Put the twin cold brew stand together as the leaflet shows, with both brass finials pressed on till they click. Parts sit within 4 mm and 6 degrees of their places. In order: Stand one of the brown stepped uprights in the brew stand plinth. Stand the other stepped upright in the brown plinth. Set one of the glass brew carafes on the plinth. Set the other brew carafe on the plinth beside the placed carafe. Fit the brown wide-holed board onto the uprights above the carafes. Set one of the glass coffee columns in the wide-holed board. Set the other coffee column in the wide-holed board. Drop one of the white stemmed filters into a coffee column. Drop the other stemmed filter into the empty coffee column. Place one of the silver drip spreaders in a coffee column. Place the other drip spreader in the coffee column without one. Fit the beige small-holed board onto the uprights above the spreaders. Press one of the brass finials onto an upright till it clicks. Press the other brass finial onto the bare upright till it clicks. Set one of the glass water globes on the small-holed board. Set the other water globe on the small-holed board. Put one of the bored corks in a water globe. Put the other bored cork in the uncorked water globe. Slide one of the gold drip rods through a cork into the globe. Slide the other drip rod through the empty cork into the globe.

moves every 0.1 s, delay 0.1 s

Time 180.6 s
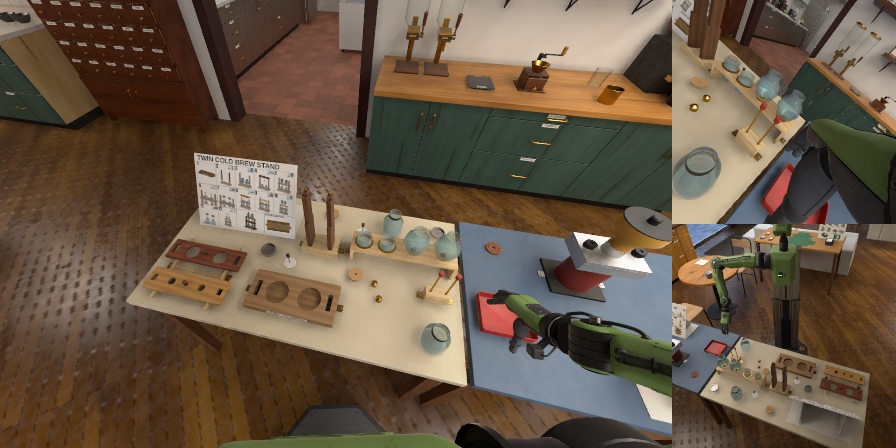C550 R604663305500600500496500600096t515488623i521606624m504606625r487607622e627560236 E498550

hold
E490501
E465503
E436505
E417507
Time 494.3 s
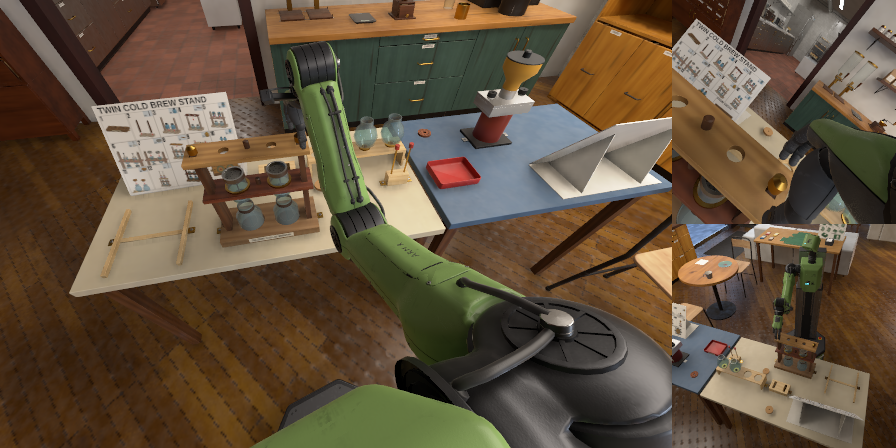C552 R477590389498600506466494594067t515506625i524588625m506588625r490540564e511595318 E475552

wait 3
Rm501500500
R500495500
R500487500
R505482502499502500500
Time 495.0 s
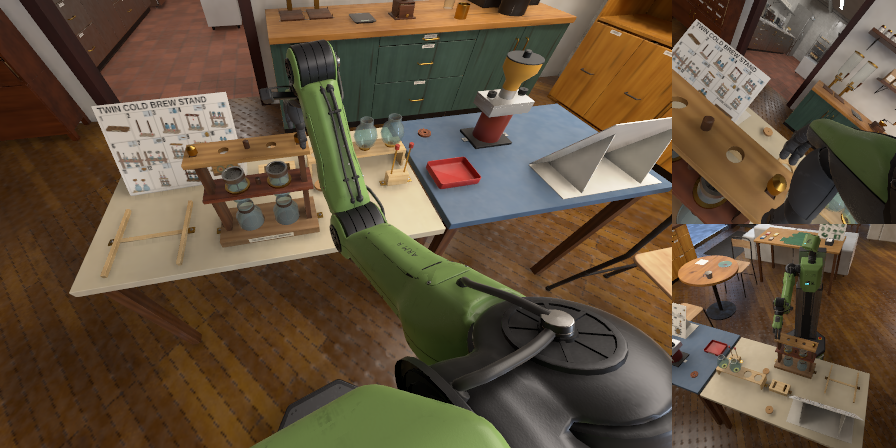C552 R477588389498600506466494594068t515505625i524588625m507588625r490540566e510593319 E475552

R515484506498505499500
R525492510497509499500
R533505513496512499500
R532512512497512499500
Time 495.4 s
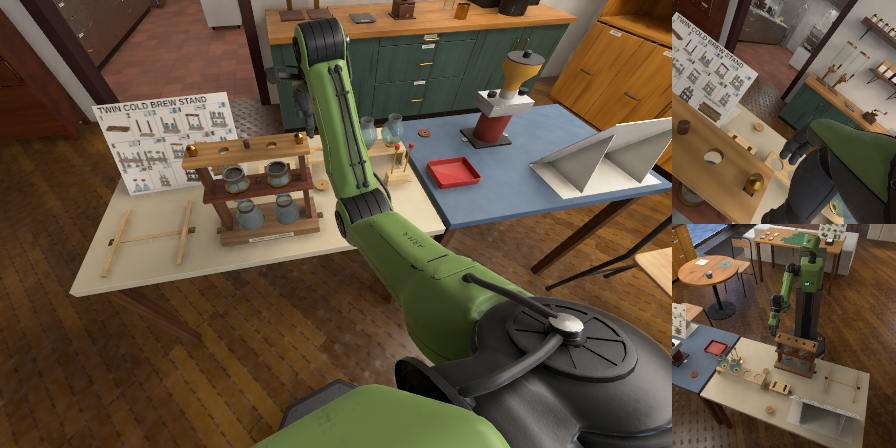C552 R486585393499600502477498597068t515505625i524588625m507588625r490540566e515589323 E475552

R525512508498509499500
R516508504499505499500
hold
R502501501500501500500
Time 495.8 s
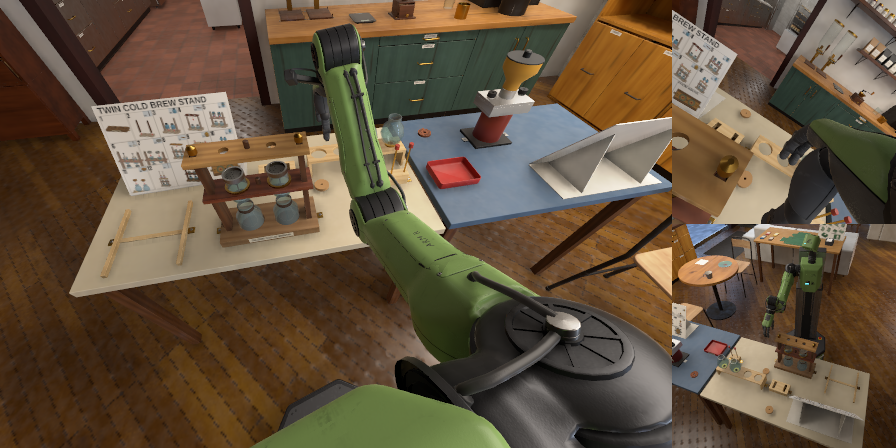C552 R493588395500600500485500599068t515505625i524588625m507588625r490540566e520590323 E475552

hold
hold
B503500497
R500499499 B513500490
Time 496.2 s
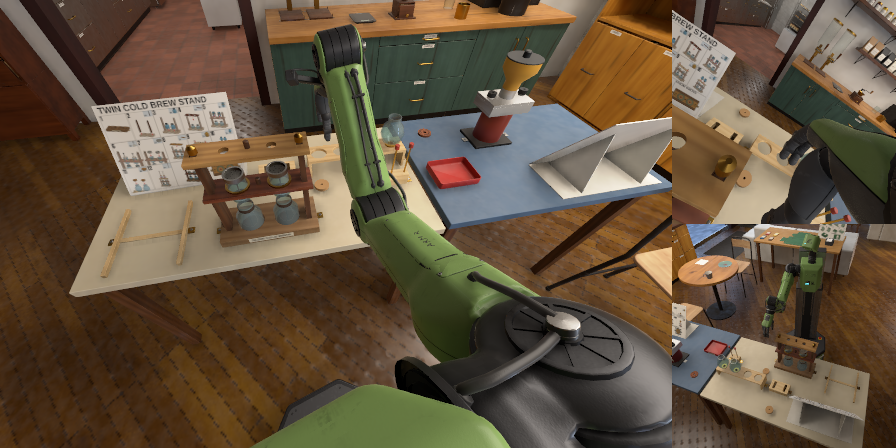C552 R493588395500600500486500599068t515505625i524588625m507588625r490540566e520590324 E475552

B527500481
B541499476
B552499471
R499502503 B559499464
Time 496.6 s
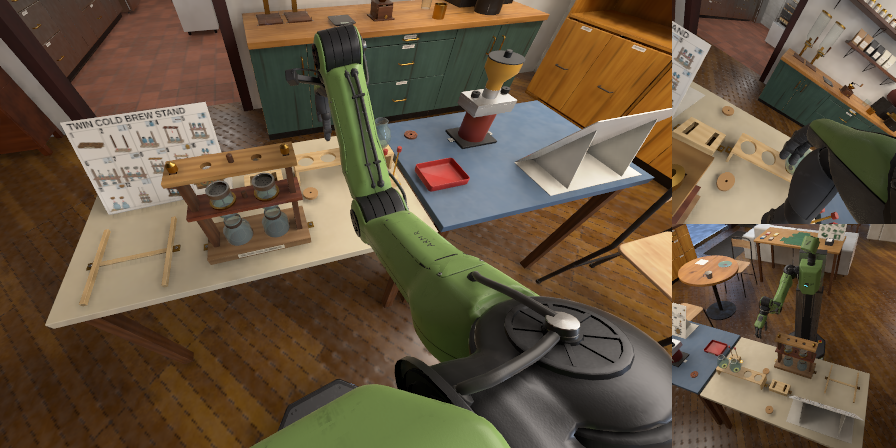C552 R493588395500600500486500599068t515505625i524588625m507588625r490540566e520590324 E475552

B562499461
B561499458
B557499460
B550500464
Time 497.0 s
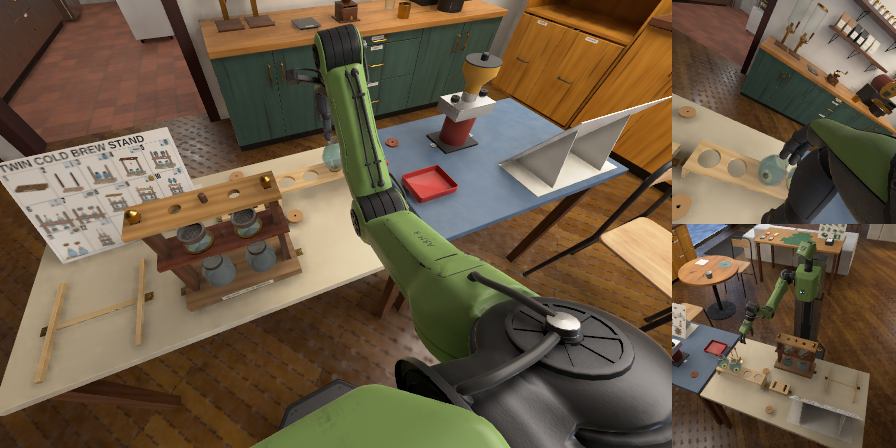C552 R493588395500600500486500599068t515505625i524588625m507588625r490540566e520590323 E475552

B539500472
B526501480
B512501491
R500498497
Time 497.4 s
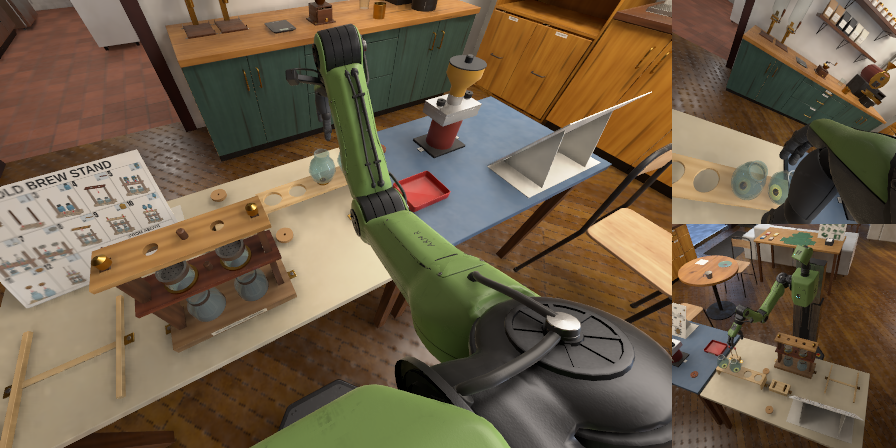C552 R493589395500600500486500599068t515505625i524588625m507588625r490540566e520590323 E475552

hold
hold
hold
hold
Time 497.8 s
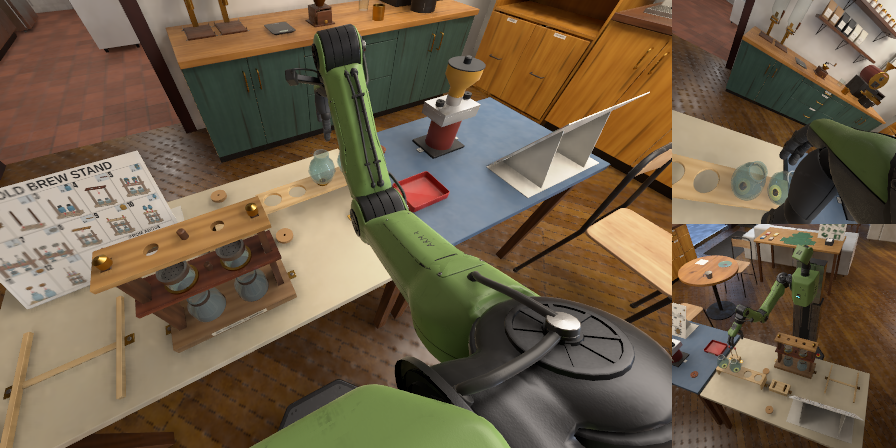C552 R493588395500600500485500599068t515505625i524588625m507588625r490540566e520590323 E475552

hold
R500499499
hold
hold
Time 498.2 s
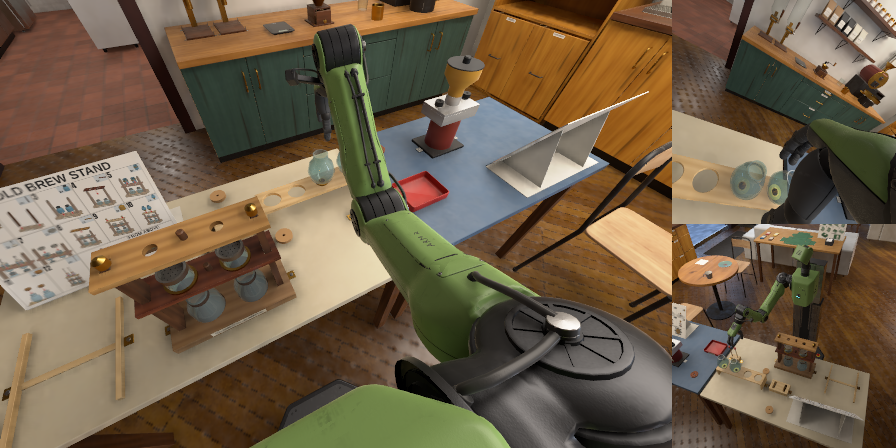C552 R493588395500600500485500599068t515505625i524588625m507588625r490540566e520590324 E475552

R497508509 B500500500
R494516519500499500500
R491528528
R490537533500498500500
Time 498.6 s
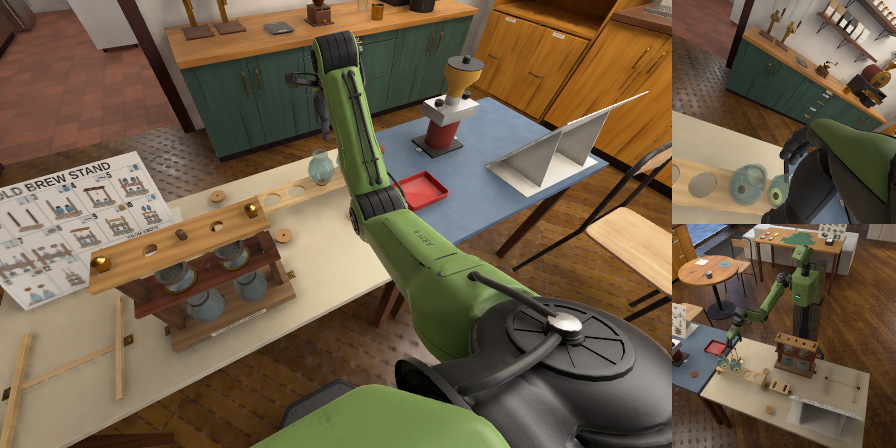C552 R490597404500600499484501599068t515505625i524588625m507588625r490540566e519589324 E475552

R490544531
R492545525501498500500
R495538515
R498527507
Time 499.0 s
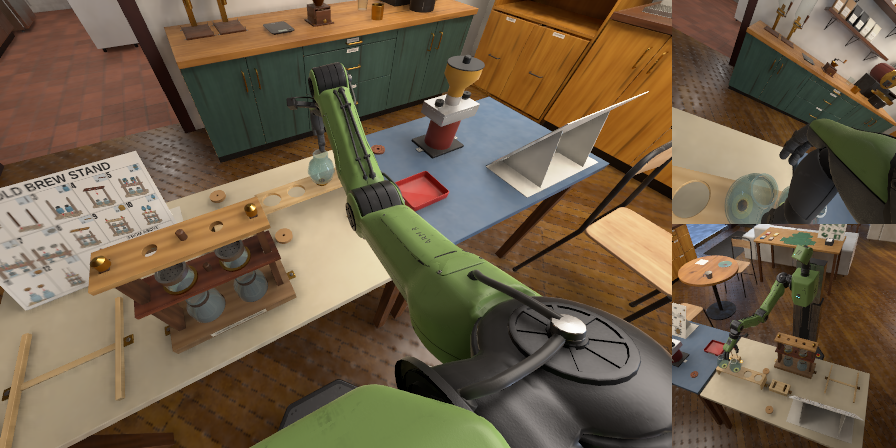C552 R488612412500600499482501598068t515505625i524588625m507588625r490540566e518587324 E475552

R499514502
R500505500
hold
hold
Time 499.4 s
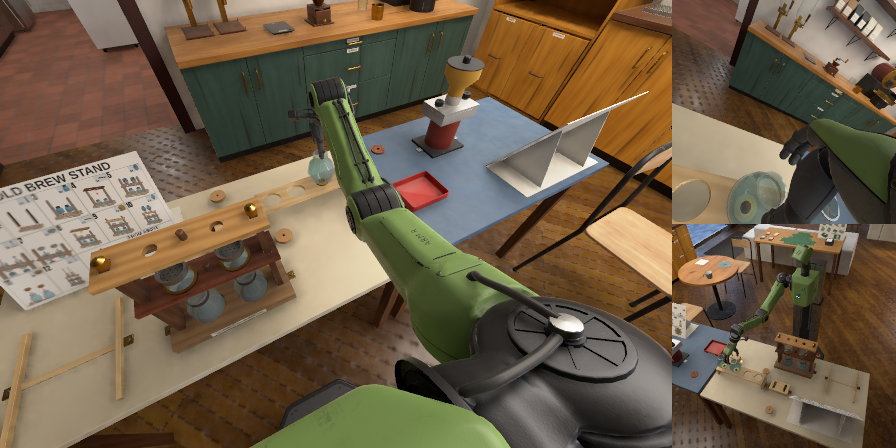C552 R487616413500600500482500598068t515505625i524588625m507588625r490540566e518589324 E475552

R500510500
R500519500
R500521500
R500516500
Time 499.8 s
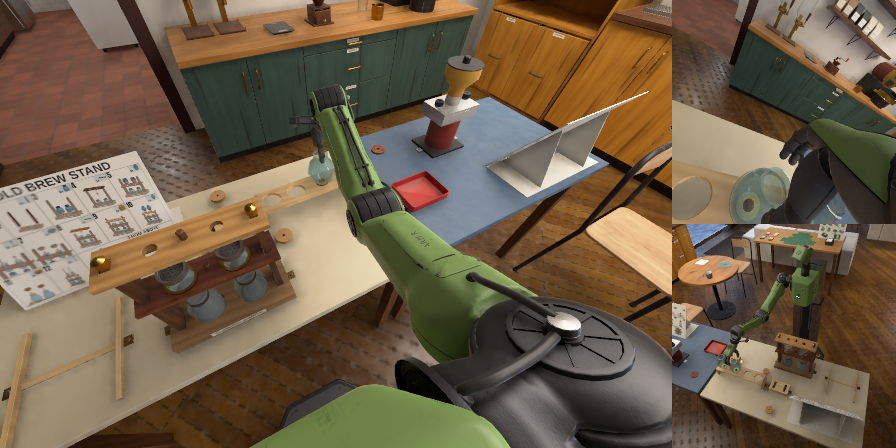C552 R488622413500600500482500598068t515505625i524588625m507588625r490540566e518591323 E475552

R500509500
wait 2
Rt500503500i500496500m500496500
R500500500t500504500i500495500m500495500
Rt500504500i500495500m500495500
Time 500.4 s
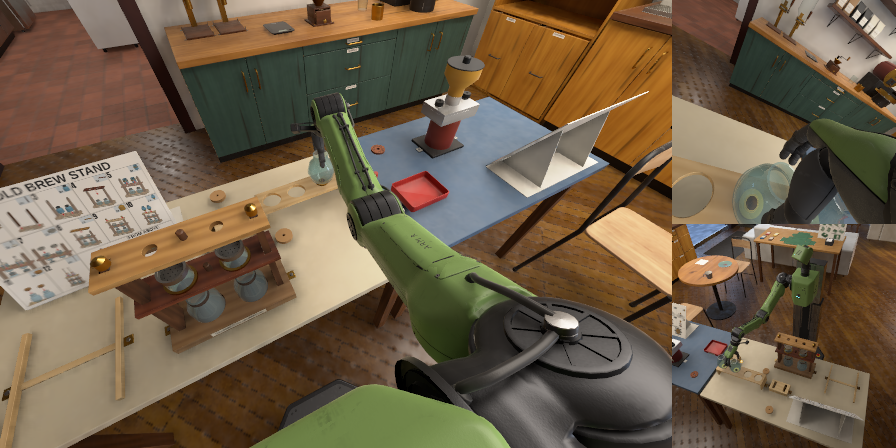C552 R488624413500600500482500598065t515506625i524586625m507586625r490540566e518591322 E475552

Rt500504500i500495500m500495500
Rt500504500i500495500m500495500
Rt500504500i500495500m500495500
Rt500504500i500495500m500495500
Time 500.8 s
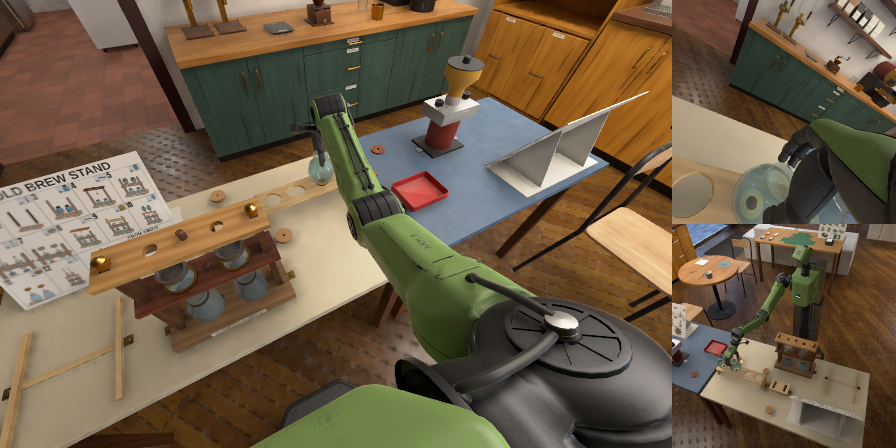C552 R488624413500600500482500598054t515511625i524580625m507580625r490540566e518591322 E475552

Rt500504500i500495500m500495500
Rt500504500i500495500m500495500
Rt500504500i500495500m500495500
Rt500504500i500495500m500498500
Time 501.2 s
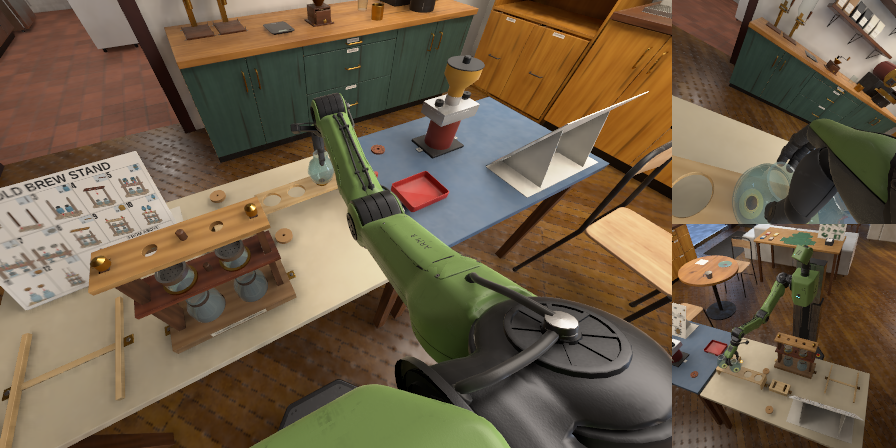C552 R488624413500600500482500598044t515515625i524574625m507574625r490540566e518591322 E475552

Rt500505499i500498499m500498499
Rt501513498i499495499m499495498r500500498
Rt501520496i499492498m499491497r500500497
Rt501520496i499490498
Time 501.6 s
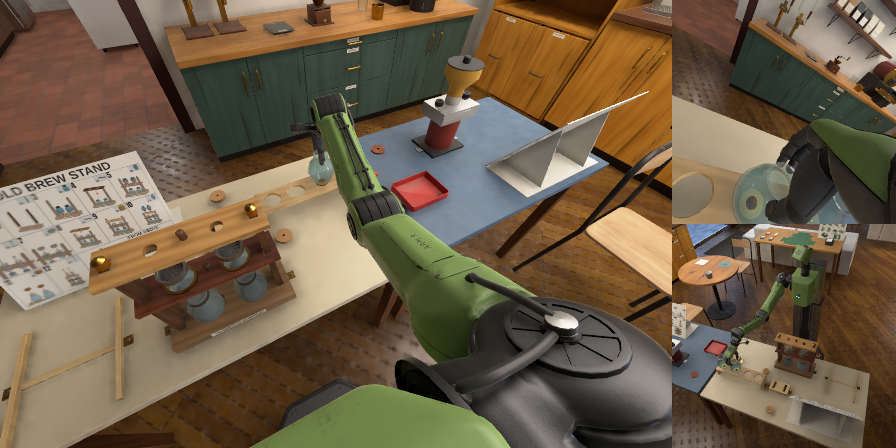C552 R488624413500600500482500598041t515517624i524573625m506573625r490540564e518591322 E475552

Rt501520496i499488498m500489497r500500497
Rr500500497
hold
Rt502521496r500500497
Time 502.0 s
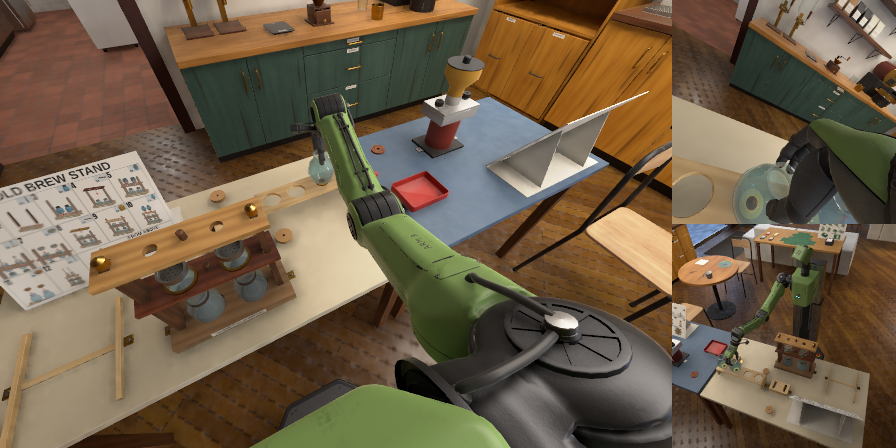C552 R488624413500600500482500598040t515517624i524572625m506573625r490540560e518591322 E475552

R500498500
R500491500
R500482500r500501498
R500476500
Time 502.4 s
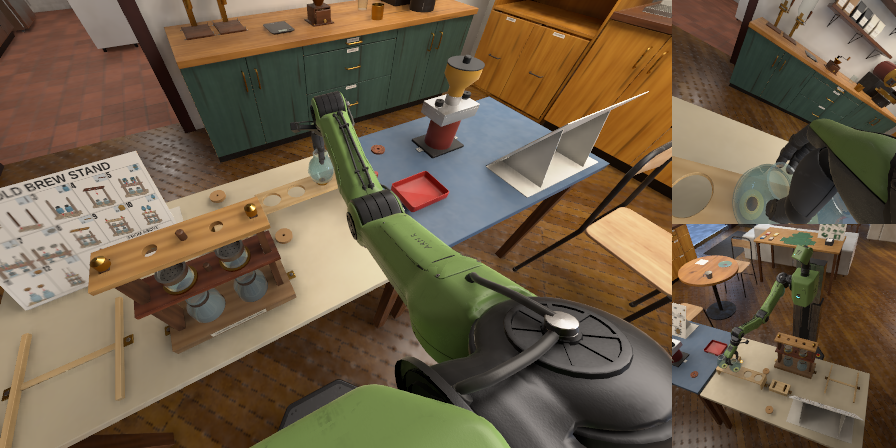C552 R488622412500600499482501598040t515518624i524572626m506573625r490541558e518591322 E475552

R499470501
R499471498t501520496r500501499
R498472499t501518496i498491498m500490497
R492463500500498501500t501520496i498490498m500489497r500501499
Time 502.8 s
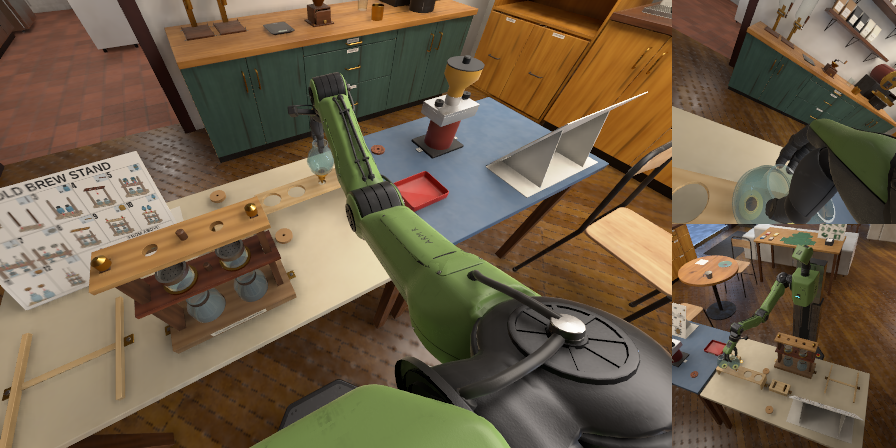C552 R487610413500600500482500598039t515518624i524571626m506573625r490542556e517586325 E475552

R484452498499497501500r500501499
R478443494499495501500
R476440492499494501500
R476439490500494501500
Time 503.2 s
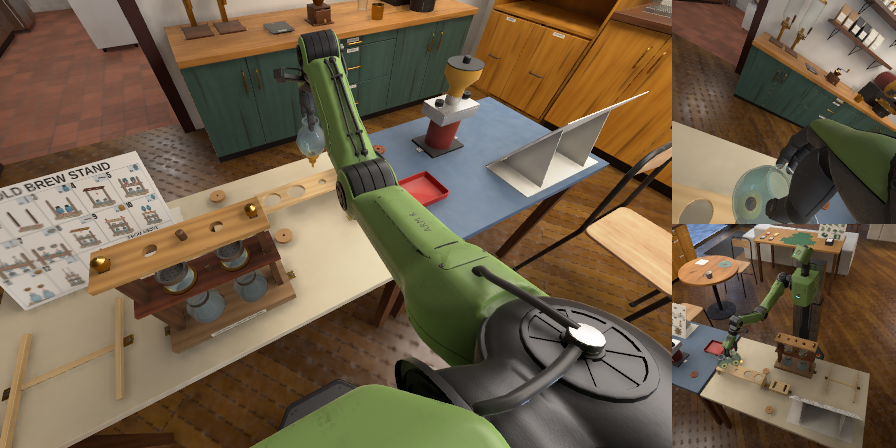C552 R479588411499600499476501597039t515518624i524571626m506573625r490543555e512573328 E475552

R477440488500494501500
R478440485500493500500
R478440482500493500500
R481443480500494500500
